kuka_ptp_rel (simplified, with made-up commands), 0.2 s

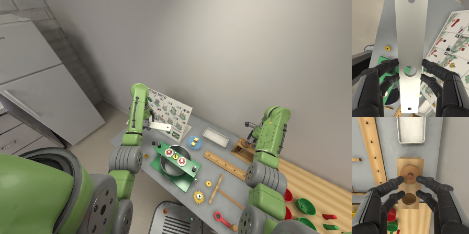R joints 19 16 49 43 128 137 133, 570 -363 164, 0 0 -100, 92 -39 0, 25, tips 19 -20 147, 18 20 147, -18 20 147, -18 -20 146. L joints 12 -6 83 37 61 -149 -130, 522 289 226, 0 0 -100, 100 1 0, 44, tips 19 29 146, 18 -30 146, -18 -30 146, -18 30 146. Torso joints 817. Base. Camera 111 17 821, 64 14 -75, 22 -98 0

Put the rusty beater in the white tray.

R: PTP_REL {A1 0.16, A2 -0.78, A3 -0.51, A4 2.13, A5 -0.40, A6 0.93, A7 5.75}
R: GRIP(24.8)
L: GRIP(28.7)
